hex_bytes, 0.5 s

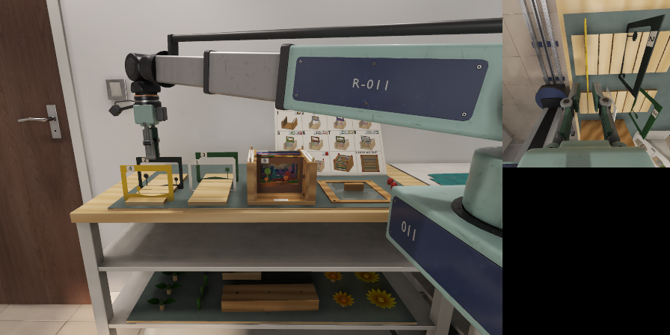R -282 153 755, 0 100 0, 2 0 100, 21. Base. Camera 1108, 0 25 97, 100 1 0

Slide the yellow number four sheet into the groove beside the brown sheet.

8137FC8C2800800800C7F800800800
